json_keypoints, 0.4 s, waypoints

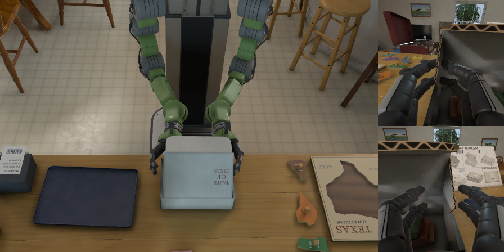R 636 -125 111, 99 -11 2, -11 -99 0, 59, tips 18 -36 146, 18 39 145, -18 41 146, -18 -35 146. L 638 81 114, 100 9 3, 9 -100 2, 0, tips 18 6 145, 18 -8 146, -18 -10 146, -18 4 144. Base. Camera 1335 -118 1216, -62 5 -78, 3 100 4
{"right": {"points": [516.6, -112.3, 109.2, 640.1, -85.5, 111.1, 631.8, -164.5, 111.3], "thumb": [18.4, -36.4, 146.2], "index": [18.4, 39.1, 145.5], "middle": [-18.4, 41.2, 145.6], "ring": [-18.4, -34.9, 146.3]}, "left": {"points": [518.1, 70.3, 110.9, 638.5, 70.9, 114.1, 636.7, 90.8, 113.8], "thumb": [18.3, 6.0, 145.2], "index": [18.4, -8.4, 146.3], "middle": [-18.4, -10.4, 145.8], "ring": [-18.4, 3.6, 143.8]}, "base": [0.0, 0.0, 0.000]}

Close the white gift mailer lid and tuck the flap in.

{"right": {"points": [510.7, -111.4, 111.4, 634.3, -84.2, 111.1, 625.8, -164.0, 111.2], "thumb": [18.4, -38.3, 145.8], "index": [18.4, 38.7, 146.0], "middle": [-18.4, 38.0, 146.5], "ring": [-18.4, -37.8, 146.0]}, "left": {"points": [519.1, 69.9, 108.0, 639.5, 70.6, 110.4, 637.7, 90.5, 110.4], "thumb": [18.3, 4.1, 143.6], "index": [18.4, 9.5, 137.3], "middle": [-18.4, 0.2, 141.3], "ring": [-18.4, -12.4, 134.8]}, "base": [0.0, 0.1, 0.000]}
